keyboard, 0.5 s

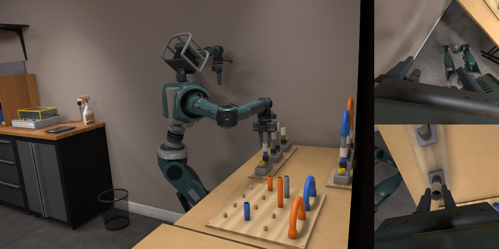R 358 455 1513, 0 100 0, 85 0 -52, 27. L 204 174 2105, 0 100 -1, -14 -1 -99, 110. Base. Camera 585, -2 21 98, 100 8 0

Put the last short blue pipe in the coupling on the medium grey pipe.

R> r5 s1 z11
